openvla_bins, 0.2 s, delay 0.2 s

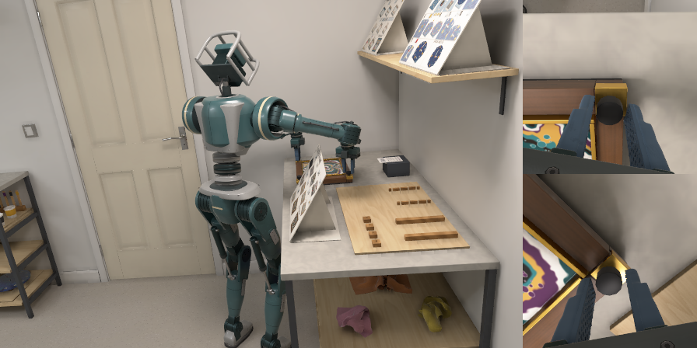R 436 -17 2054, 11 94 33, 81 11 -57, 31. L 210 -95 2360, 10 94 33, 30 -34 89, 31. Base. Camera 770, -11 -94 -33

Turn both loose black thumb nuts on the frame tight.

128 128 128 118 41 97 72 128 128 128 118 43 98 72 128 128 128
